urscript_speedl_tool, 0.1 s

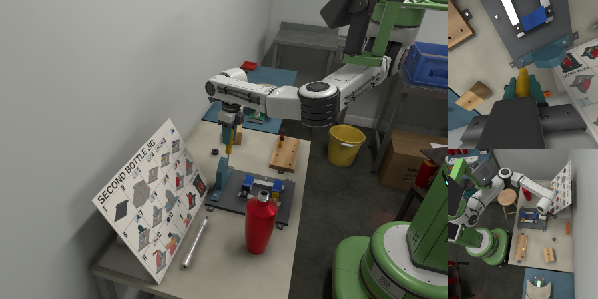R 44 628 977, 0 100 0, -52 0 -85, 27. Base. Camera 797, 2 57 82, 100 -4 0

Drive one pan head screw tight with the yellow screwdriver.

speedl(in_tool([-0.002, 0.002, -0.020, 0.00, 0.00, 0.00]), a=5)
rq_move(255)
set_base([0.000, 0.000, 0.00])
